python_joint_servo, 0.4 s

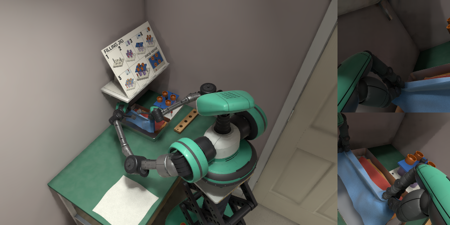R joints 94 3 -95 89 42 -103 127, 532 75 146, 27 7 -96, 75 -64 17, 0, tips 14 45 121, 27 50 126, 6 60 123, -10 43 56, -22 42 51. L joints 55 29 -34 66 88 -43 -43, 705 139 124, 34 -40 -85, -65 55 -53, 0, tips 15 -42 123, 26 -48 125, 5 -55 122, -10 -43 56, -22 -42 51. Torso joints 242. Base. Camera -399 658 1273, 56 -44 -70, -61 -80 1
right.servo_j([1.648, 0.050, -1.654, 1.548, 0.736, -1.799, 2.209])
right.gripper.move(0.000)
right.move_thumb(0.014, 0.045, 0.121)
right.move_index(0.027, 0.050, 0.126)
right.move_middle(0.006, 0.060, 0.123)
right.move_ring(-0.010, 0.043, 0.056)
right.move_little(-0.022, 0.042, 0.051)
left.servo_j([0.963, 0.506, -0.585, 1.154, 1.530, -0.744, -0.751])
left.gripper.move(0.000)
left.move_thumb(0.015, -0.042, 0.123)
left.move_index(0.026, -0.048, 0.125)
left.move_middle(0.005, -0.055, 0.122)
left.move_ring(-0.010, -0.043, 0.056)
left.move_little(-0.022, -0.042, 0.051)
torso.move(0.242)
base.move(0.000, 0.000, 0.000)

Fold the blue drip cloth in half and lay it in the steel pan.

right.servo_j([1.643, 0.060, -1.658, 1.556, 0.733, -1.791, 2.207])
right.move_thumb(0.018, 0.062, 0.112)
right.move_index(0.018, 0.033, 0.117)
right.move_middle(0.006, 0.056, 0.121)
right.move_little(-0.021, 0.042, 0.051)
left.servo_j([0.966, 0.497, -0.584, 1.140, 1.531, -0.739, -0.763])
left.move_thumb(0.018, -0.067, 0.111)
left.move_index(0.018, -0.034, 0.118)
left.move_middle(0.005, -0.049, 0.119)
left.move_ring(-0.011, -0.043, 0.055)
left.move_little(-0.021, -0.041, 0.051)
